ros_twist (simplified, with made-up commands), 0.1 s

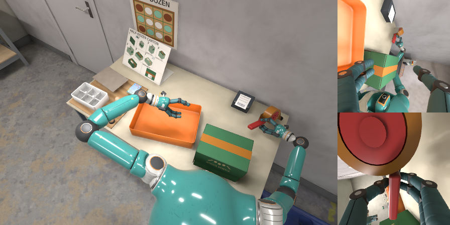R 651 -247 93, 51 81 -30, -26 -19 -95, 16, tips 0 -16 143, 12 18 146, -12 17 146. L 432 217 289, 25 -89 -38, 14 -36 92, 85, tips 0 52 146, 12 -51 146, -12 -51 147. Base. Camera -139 76 1117, 53 20 -83, 35 -94 -1

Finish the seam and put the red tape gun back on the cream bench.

right_twist: {linear: {x: -0.024, y: -0.031, z: -0.038}, angular: {x: -0.44, y: 0.28, z: 0.42}}
right_gripper: {position: 0.001}
right_thumb: {thumb_x: 0.000, thumb_y: 0.000, thumb_z: 0.000}
right_index: {index_x: 0.000, index_y: 0.000, index_z: 0.000}
right_middle: {middle_x: 0.000, middle_y: 0.000, middle_z: 0.000}
left_twist: {linear: {x: 0.000, y: 0.000, z: 0.000}, angular: {x: 0.00, y: 0.00, z: 0.00}}
left_gripper: {position: 0.085}
left_thumb: {thumb_x: 0.000, thumb_y: 0.000, thumb_z: 0.000}
left_index: {index_x: 0.000, index_y: 0.000, index_z: 0.000}
left_middle: {middle_x: 0.000, middle_y: 0.000, middle_z: 0.000}
cmd_vel: {linear: {x: 0.000, y: 0.000}, angular: {z: 0.00}}
